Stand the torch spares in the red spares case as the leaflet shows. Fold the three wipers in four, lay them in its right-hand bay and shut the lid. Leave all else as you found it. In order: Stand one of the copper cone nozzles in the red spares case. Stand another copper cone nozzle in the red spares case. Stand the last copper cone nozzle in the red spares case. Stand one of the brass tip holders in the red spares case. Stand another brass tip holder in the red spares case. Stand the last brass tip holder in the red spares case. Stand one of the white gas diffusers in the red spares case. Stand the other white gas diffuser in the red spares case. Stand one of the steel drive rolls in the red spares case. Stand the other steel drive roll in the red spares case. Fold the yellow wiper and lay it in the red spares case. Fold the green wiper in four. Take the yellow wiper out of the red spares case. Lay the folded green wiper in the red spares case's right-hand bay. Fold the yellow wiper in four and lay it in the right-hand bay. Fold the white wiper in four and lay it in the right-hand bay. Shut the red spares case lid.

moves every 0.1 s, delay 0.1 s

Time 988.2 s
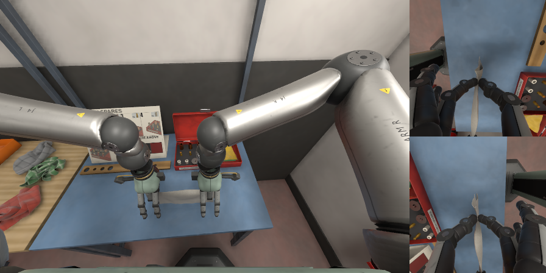C545 R506629307500600500505500400000t500491646i523577645m500507647r477578645e573529318 L457629304500600500495500600000t500510645i523422645m500493647r477422645e391530301 E500545

R524499496 L524498494500499499500
R523499496499499500500 L523499494e523497513
R523499495 L523500495e525496513
R523500496499499500500 L524500495
R523500496 L524499495499499500500
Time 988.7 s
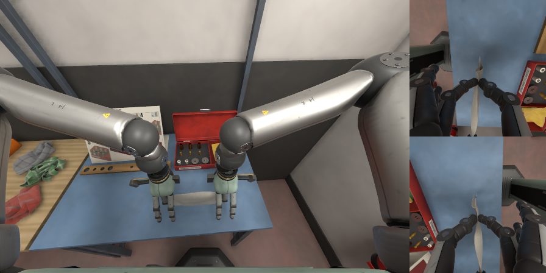C545 R519629305500600499507499400000t500491646i523577645m500507647r477578645e586529315 L470629302500600500494500600000t500510645i523422645m500494647r477422645e404528309 E500545

R523500496 L524499495
R523500497499499500500 L523500495499499499500
R522500496 L523500495
R521499496 L521500496
R520499497499500499500e519499490 L519500496499500500500
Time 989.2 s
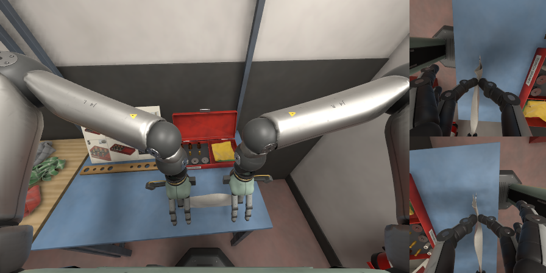C545 R531629304500600498508498400000t500491646i523577645m500507647r477578645e599530310 L482629300501600498492502600000t500510645i523422645m500494647r477422645e417528314 E500545

R517500498e517498491 L518499496499499500500
R514500497500499500500 L515499496
R512499497500499500500 L512500497
R510499498 L510500497
R508500498 L508500497
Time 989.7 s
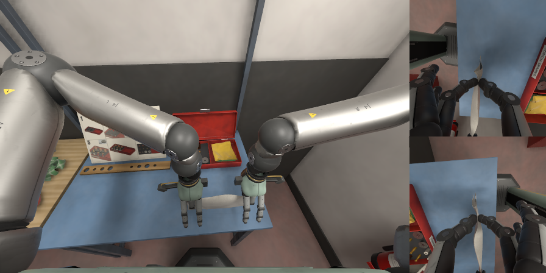C545 R539629303500600497509497400000t500491646i523577645m500507647r477578645e606530305 L490629299500600497492503600000t500510645i523422645m500494647r477422645e425529317 E500545

R506500498 L505499498
L502499499
hold
hold
hold
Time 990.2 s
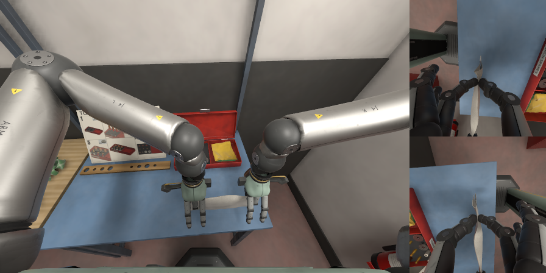C545 R541629303500600497509497400000t500491646i523577645m500507647r477578645e608530304 L492629299500600497492503600000t500510645i523422645m500494647r477422645e427529317 E500545

hold
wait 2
R499499499 L499500498500499500500
R498499499
hold
hold
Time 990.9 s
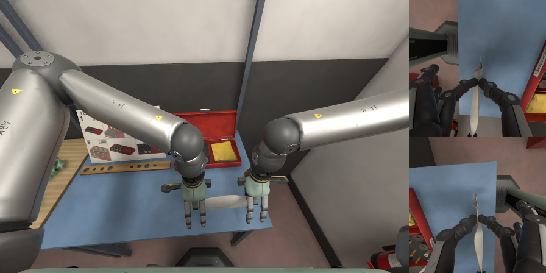C545 R540629303500600497509497400000t500491646i523577645m500507647r477578645e608530304 L491630298500600497491503600000t500510645i523422645m500494647r477422645e427529317 E500545

L499499499
hold
hold
hold
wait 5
R499501499499500500500 L499501499499500500500
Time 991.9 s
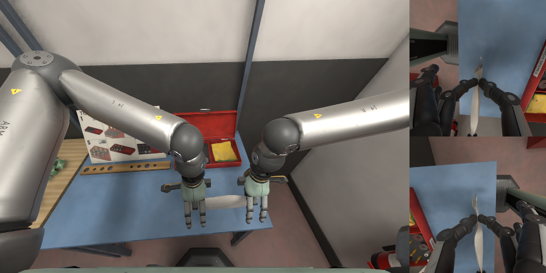C545 R540629303500600497509497400000t500491646i523577645m500507647r477578645e608530304 L491629298500600497491503600000t500510645i523422645m500494647r477422645e427529317 E500545

R499503500497500500500 L499503500497500500500e498501500
R500504501496499500500 L499505501496500500500
R500505502496499499500 L499506502496500500500
R500507503495500499500 L499507502495500499500
R499507505495500500500 L498507504495500499500
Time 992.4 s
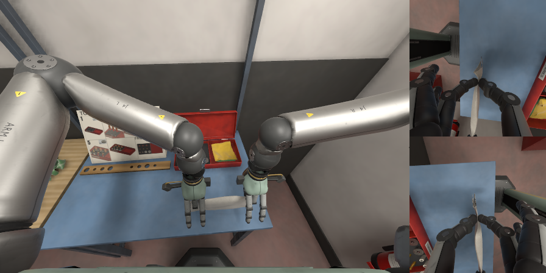C545 R540632304501599489509489401000t500491646i523577645m500507647r477578645e607533306 L491633299501599490491510599000t500510645i523422645m500494647r477422645e425531317 E500545

R499506507496500500500 L498507508496500500500
R499506510497500499500 L498507510496500500500
R498506511497500499500 L498506511497500499500
R498506512497500500500 L498506512497500499500
R498507512497500500500 L498507512497500500500
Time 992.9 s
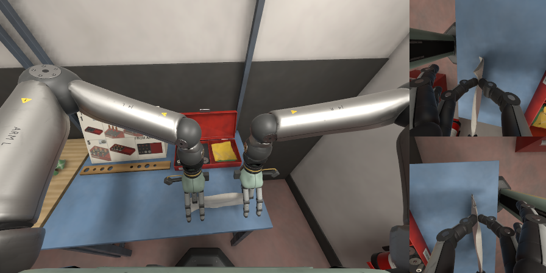C545 R540636310501598482509482402000t500491646i523577645m500507647r477578645e605536308 L491637305502598482491518598000t500510645i523422645m500494647r477422645e423535318 E500545

R499508512496500499500 L499508512497500500500
R499508512496500499500 L499508512497500500500
R499508512497500500500 L498508512496500500500
R498508511497500500500 L498508512496500499500
R498509511497500500500 L499508511497500499500
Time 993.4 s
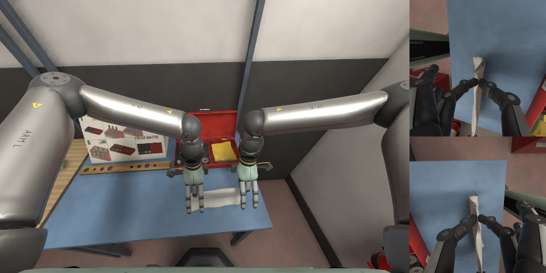C545 R539641316502597475509475404000t500491646i523577645m500507647r477578645e600539311 L490641312502597475492525596000t500510645i523422645m500494647r477422645e423539319 E500545

R498509511497500500500 L499509511497500500500
R499509511497500499500e487502507 L499509511497500500500
R500509511497500499500 L498509511497500500500
R498509511497500500500 L498510510497500500500
R498510510497500500500 L499510510497500499500
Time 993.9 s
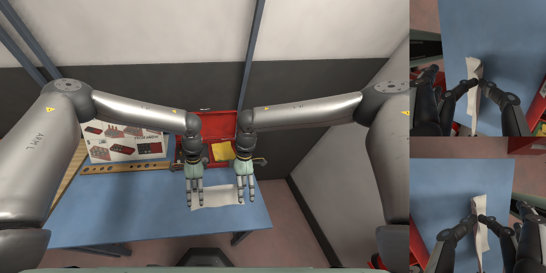C545 R539646323503595468509468406000t500491646i523577645m500507647r477578645e594541315 L489646319502595469492531595000t500510645i523422645m500494647r477422645e426543320 E500545

R499510509497500500500 L499510510496500499500
R499511509496500499500 L499510509496500500500
R499511510496500499500 L499511510497500500500
R499510510497500500500 L498511510497500500500
R499510509497500500500 L498511509496500500500
